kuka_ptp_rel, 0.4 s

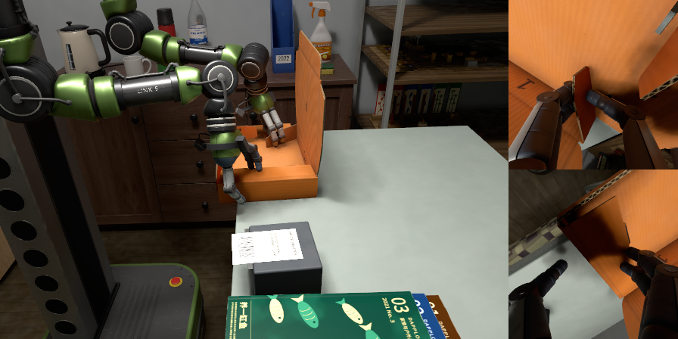R joints -16 -7 98 -24 -96 -50, 447 -144 55, 31 22 -93, 31 90 32, 81, tips 0 -47 146, 12 54 146, -12 47 146. L joints -11 3 81 -20 -84 -51, 522 140 18, 34 -29 -89, -29 87 -40, 0, tips 0 -2 139, 12 -14 149, -12 -12 148. Torso joints 748. Base. Camera 488 -889 526, -3 86 -51, 100 1 -4

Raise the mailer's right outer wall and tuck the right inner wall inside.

R: PTP_REL {A1 -2.60, A2 0.45, A3 -0.46, A4 -5.42, A5 2.85, A6 -4.97}
R: GRIP(64.9)
R: SET_thumb({thumb_x 0.0, thumb_y 7.5, thumb_z 0.0})
R: SET_index({index_x 0.0, index_y -8.8, index_z -0.4})
R: SET_middle({middle_x 0.0, middle_y -5.8, middle_z 0.2})
